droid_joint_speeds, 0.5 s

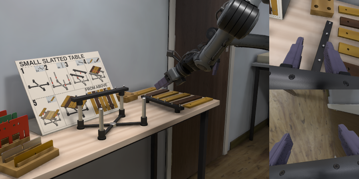R joints -11 -4 -2 112 15 -93 90, 395 -223 111, 14 8 -99, 96 -25 11, 94. L joints 9 56 -65 110 24 -36 -128, 453 240 114, 78 -13 -61, -16 -99 0, 44. Torso joints 574. Base. Camera -108 1428 415, 49 -84 -24, -86 -51 0

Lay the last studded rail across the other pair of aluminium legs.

[0.00, 0.00, 0.00, 0.00, 0.00, 0.00, 0.00, 0.00, 0.09, -0.14, -0.08, -0.30, -0.22, 0.34, -0.06, 0.54, 0.000, 0.000, 0.000, 0.000]
